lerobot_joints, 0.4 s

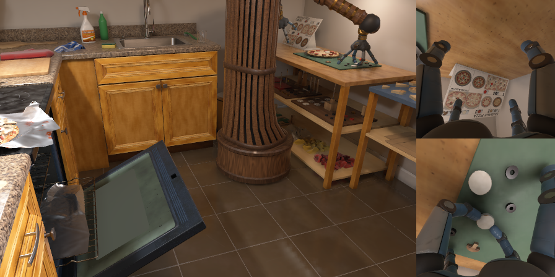R joints 74 64 -100 102 63 -86 -18, 602 -430 812, 0 0 -100, 66 76 0, 34, tips 0 -27 163, 139 0 163, 0 26 163, -142 0 161. L joints 26 11 -24 125 -1 -99 -37, 687 301 946, 58 10 -81, -68 60 -41, 195, tips 0 110 179, 110 0 179, 0 -110 179, -110 0 179. Torso joints 367. Base. Camera -1848 -1466 1353, 61 66 -43, 74 -68 0
{"right_j1.pos": 74.0, "right_j2.pos": 64.0, "right_j3.pos": -100.2, "right_j4.pos": 102.3, "right_j5.pos": 62.5, "right_j6.pos": -86.3, "right_j7.pos": -17.6, "right_grip.pos": 17, "right_thumb_x.pos": 0.0, "right_thumb_y.pos": -27.0, "right_thumb_z.pos": 162.6, "right_index_x.pos": 139.0, "right_index_y.pos": 0.2, "right_index_z.pos": 163.1, "right_middle_x.pos": 0.2, "right_middle_y.pos": 26.4, "right_middle_z.pos": 162.7, "right_ring_x.pos": -142.2, "right_ring_y.pos": -0.1, "right_ring_z.pos": 161.1, "left_j1.pos": 25.7, "left_j2.pos": 11.2, "left_j3.pos": -23.5, "left_j4.pos": 125.0, "left_j5.pos": -0.7, "left_j6.pos": -99.4, "left_j7.pos": -36.6, "left_grip.pos": 100, "left_thumb_x.pos": 0.0, "left_thumb_y.pos": 109.8, "left_thumb_z.pos": 178.8, "left_index_x.pos": 109.7, "left_index_y.pos": 0.0, "left_index_z.pos": 178.9, "left_middle_x.pos": 0.0, "left_middle_y.pos": -109.7, "left_middle_z.pos": 178.8, "left_ring_x.pos": -109.8, "left_ring_y.pos": 0.0, "left_ring_z.pos": 178.8, "t1.pos": 367.0, "forward.pos": 0.0, "left.pos": 0.0, "turn_left.pos": 0.0}

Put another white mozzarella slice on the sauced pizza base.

{"right_j1.pos": 71.2, "right_j2.pos": 66.2, "right_j3.pos": -97.4, "right_j4.pos": 105.0, "right_j5.pos": 65.3, "right_j6.pos": -89.3, "right_j7.pos": -13.5, "right_grip.pos": 16, "right_thumb_x.pos": 0.0, "right_thumb_y.pos": -25.8, "right_thumb_z.pos": 161.8, "right_index_x.pos": 137.5, "right_index_y.pos": 0.2, "right_index_z.pos": 164.1, "right_middle_x.pos": 0.2, "right_middle_y.pos": 24.7, "right_middle_z.pos": 161.6, "right_ring_x.pos": -141.1, "right_ring_y.pos": -0.1, "right_ring_z.pos": 162.3, "left_j1.pos": 25.7, "left_j2.pos": 11.1, "left_j3.pos": -23.5, "left_j4.pos": 124.9, "left_j5.pos": -0.7, "left_j6.pos": -99.3, "left_j7.pos": -36.7, "left_grip.pos": 100, "left_thumb_x.pos": 0.0, "left_thumb_y.pos": 109.8, "left_thumb_z.pos": 178.8, "left_index_x.pos": 109.7, "left_index_y.pos": 0.0, "left_index_z.pos": 178.9, "left_middle_x.pos": 0.0, "left_middle_y.pos": -109.7, "left_middle_z.pos": 178.8, "left_ring_x.pos": -109.8, "left_ring_y.pos": 0.0, "left_ring_z.pos": 178.8, "t1.pos": 367.2, "forward.pos": 0.0, "left.pos": 0.0, "turn_left.pos": 0.0}
